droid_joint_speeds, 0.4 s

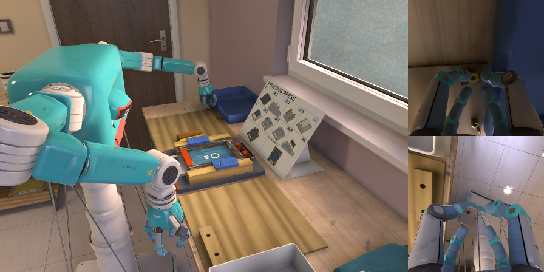R joints 78 107 -106 133 83 -57 -118, 272 -441 122, 0 0 -100, -94 34 0, 40, tips 0 -27 123, 27 0 123, 0 27 123, -27 0 123. L joints 33 67 -36 69 -108 68 61, 497 575 41, 21 4 -98, 51 85 15, 23, tips 0 18 123, 18 0 123, 0 -18 123, -18 0 123. Torso joints 464. Base. Camera 321 -985 703, 8 87 -48, 99 -11 -3

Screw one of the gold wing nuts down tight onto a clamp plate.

[0.00, 0.00, 0.00, 0.00, 0.00, 0.00, 0.00, 0.68, 0.000, 0.000, 0.000, 0.000, 0.000, 0.000, 0.000, 0.000, 0.000, 0.000, 0.000, 0.000, -0.01, -0.06, -0.02, -0.07, -0.03, -0.06, -0.01, 0.81, 0.000, 0.000, 0.000, 0.000, 0.000, 0.000, 0.000, 0.000, 0.000, 0.000, 0.000, 0.000, 0.000, 0.000, 0.000, 0.000]
